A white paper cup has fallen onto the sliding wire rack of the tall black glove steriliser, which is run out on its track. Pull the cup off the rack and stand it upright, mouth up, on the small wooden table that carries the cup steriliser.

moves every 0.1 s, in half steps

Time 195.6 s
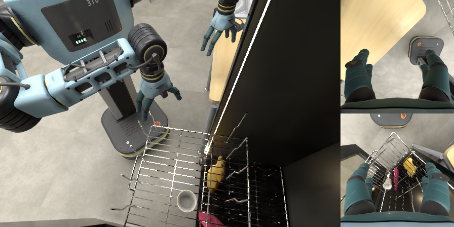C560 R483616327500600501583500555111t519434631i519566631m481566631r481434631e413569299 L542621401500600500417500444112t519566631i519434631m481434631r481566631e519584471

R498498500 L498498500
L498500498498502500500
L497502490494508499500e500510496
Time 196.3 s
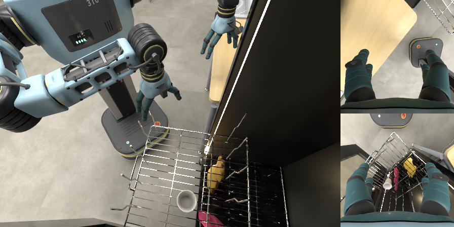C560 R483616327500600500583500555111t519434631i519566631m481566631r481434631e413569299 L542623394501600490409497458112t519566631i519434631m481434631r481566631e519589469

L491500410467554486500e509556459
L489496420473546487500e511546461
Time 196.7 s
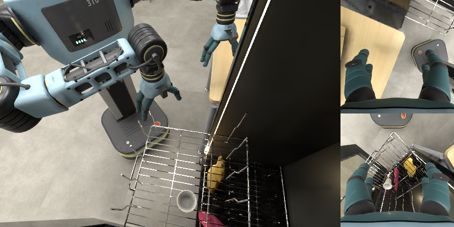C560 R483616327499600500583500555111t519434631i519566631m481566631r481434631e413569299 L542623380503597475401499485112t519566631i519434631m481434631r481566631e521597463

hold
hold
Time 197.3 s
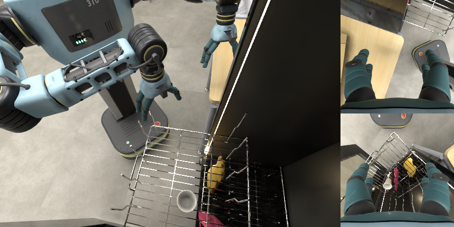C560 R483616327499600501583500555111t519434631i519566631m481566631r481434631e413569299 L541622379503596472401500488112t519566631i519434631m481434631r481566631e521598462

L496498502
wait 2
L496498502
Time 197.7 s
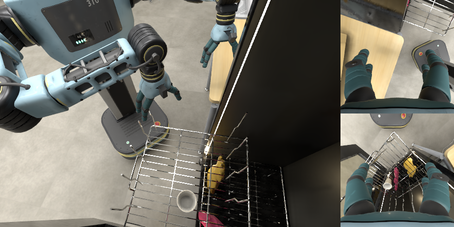C560 R483616327499600501583500555111t519434631i519566631m481566631r481434631e413569299 L541622379503596472401500488112t519566631i519434631m481434631r481566631e521598462

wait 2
R494498499 L494500499
R468498498 L472514485498502500500
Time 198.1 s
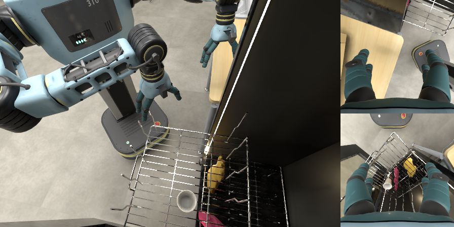C560 R483616327499600500583500555111t519434631i519566631m481566631r481434631e413569299 L541622379503596472401500488112t519566631i519434631m481434631r481566631e521598462

R436498496 L445530467496506500500
R402500494 L418544446492508499500
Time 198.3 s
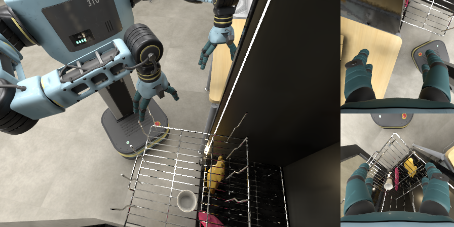C560 R480616327500600500583500555111t519434631i519566631m481566631r481434631e410570297 L538624377503596472401500489112t519566631i519434631m481434631r481566631e521598462

R382500494 L406552430490508499500
R370500494 L399552415488508499500
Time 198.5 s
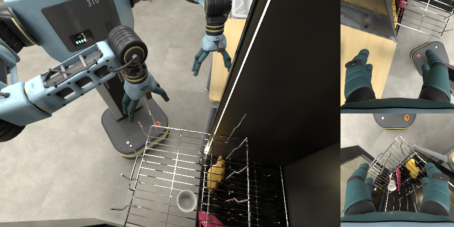C560 R471616326500600500583500555111t519434631i519566631m481566631r481434631e402571293 L531628371503595469400500491112t519566631i519434631m481434631r481566631e522597461

R366498494 L402552410488508501500e553468444
R370498494 L409548404486508500500e540514422
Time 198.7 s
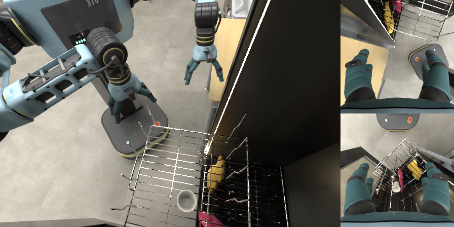C560 R460616326501600500583499555111t519434631i519566631m481566631r481434631e393572290 L523633364503594467400501493112t519566631i519434631m481434631r481566631e527594457

R378500493 L416542397486506500500
R394500495e404498493 L421534386484506500500
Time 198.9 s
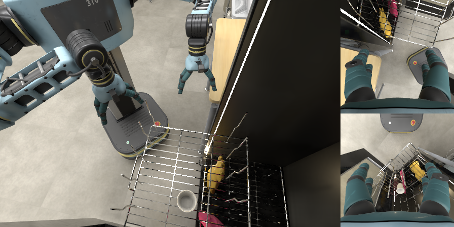C560 R450616325501600500583499555111t519434631i519566631m481566631r481434631e383572288 L516637356502593464400500495112t519566631i519434631m481434631r481566631e529598450

R414500496 L426528376482506500500
R442498499 L435520369482506500500
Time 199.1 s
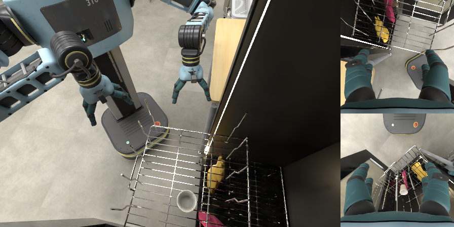C560 R442616324501600500583500555111t519434631i519566631m481566631r481434631e376572288 L510640346502591460400500496112t519566631i519434631m481434631r481566631e527607440

R470500500 L443516366482506500500
L456508364480504500500
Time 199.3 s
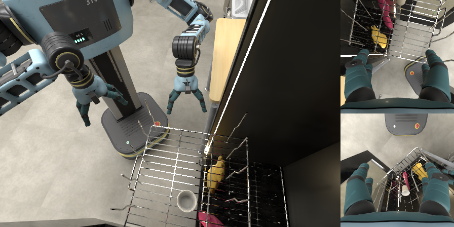C560 R438616324500600500583500555111t519434631i519566631m481566631r481434631e372571288 L505641335501590455400500498112t519566631i519434631m481434631r481566631e524614430

L466504361480502500500
L477500358480500500500
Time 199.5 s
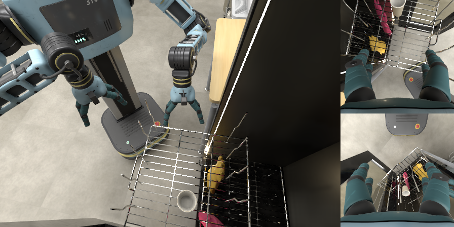C560 R438616324500600500583500555111t519434631i519566631m481566631r481434631e372571288 L502642323500587451400500499112t519566631i519434631m481434631r481566631e521618421

L485498359480500500500
L491496358480500500500
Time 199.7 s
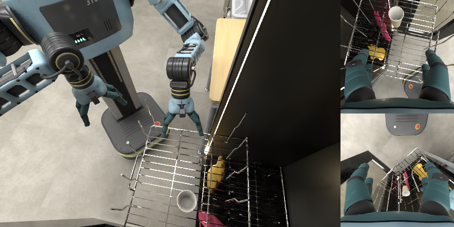C560 R438616324500600500583500555111t519434631i519566631m481566631r481434631e372571288 L501642311500585447400500499112t519566631i519434631m481434631r481566631e518619411

L499496359480498500500e470498396
L507500360482498498500
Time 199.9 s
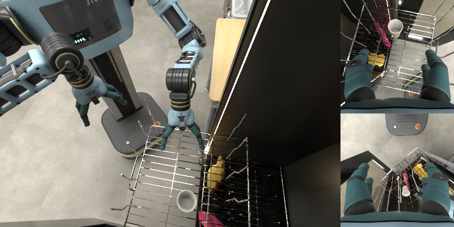C560 R438616324499600500583500555111t519434631i519566631m481566631r481434631e372572288 L501642300501582443400500499112t519566631i519434631m481434631r481566631e515619403

L510506366484498498500
L512516383486498498500
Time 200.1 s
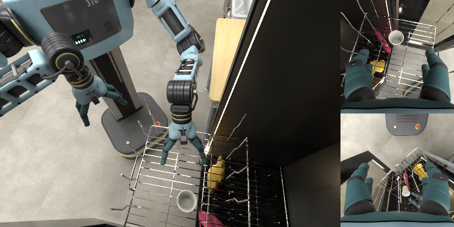C560 R438616324499600500583500555111t519434631i519566631m481566631r481434631e373572288 L502643288501579439400500498112t519566631i519434631m481434631r481566631e513618395

R498498502 L509526404
L507522438
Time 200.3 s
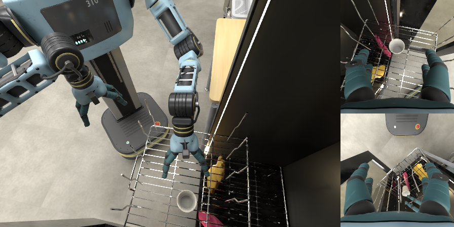C560 R438616324499600500583500555111t519434631i519566631m481566631r481434631e373572288 L503644279502578437400500497112t519566631i519434631m481434631r481566631e510617388

L504514470
hold
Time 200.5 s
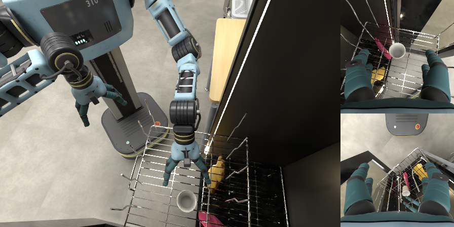C560 R438616324500600501583500555111t519434631i519566631m481566631r481434631e372572288 L503646275502577437400500497112t519566631i519434631m481434631r481566631e508616386

hold
hold
